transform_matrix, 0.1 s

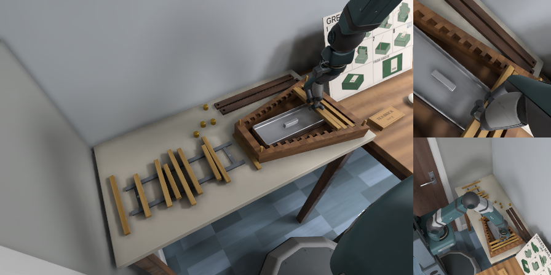R 449 -170 52, -53 5 -85, 84 -14 -53, 0, tips 30 62 109, 20 42 64, 5 43 114. Base. Camera 142 357 594, 58 -25 -78, -49 -87 -9
matrix: 0.145 0.839 -0.525 0.449 0.989 -0.136 0.055 -0.170 -0.026 -0.527 -0.849 0.052; gripper: 0.000; thumb: 0.030 0.062 0.109; index: 0.020 0.042 0.064; middle: 0.005 0.043 0.114
base: 0.000 0.000 0.000

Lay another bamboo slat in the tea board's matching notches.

matrix: 0.145 0.836 -0.530 0.448 0.989 -0.135 0.057 -0.169 -0.024 -0.533 -0.846 0.050; thumb: 0.023 0.064 0.108; middle: 0.005 0.043 0.112
